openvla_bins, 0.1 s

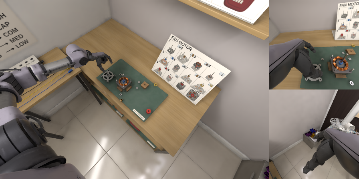R 430 385 463, 12 14 98, 94 31 -16, 96, tips 15 -12 123, 26 105 124, 5 106 125, -16 106 122, -40 102 103. L -185 -157 834, 39 62 68, -39 78 -48, 46, tips 15 -5 124, 24 -89 126, 5 -44 74, -11 -40 66, -27 -38 59. Base. Head 43 63. Camera 834, 0 -45 -89

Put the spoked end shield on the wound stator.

128 128 128 128 128 128 255 128 128 128 128 128 128 128 128 128 128 128 128 128 128 128 121 131 143 129 133 137 163 128 131 128 128 126 128 128 128 128 128 128 128 128 128 128 128 128 128 128 128
